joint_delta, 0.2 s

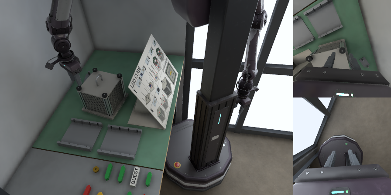R joints -2 16 -128 28 11 -16 -147, -40 -258 591, 0 0 -100, -100 0 0, 40. L joints 30 116 -87 102 -34 13 -162, 162 615 1031, 0 0 -100, 91 41 0, 44. Torso joints 938. Base. Camera -733 555 1724, 66 -21 -72, -38 -92 -8

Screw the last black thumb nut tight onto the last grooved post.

R501501500503500498500500 L500542529524471522498500 B500500500
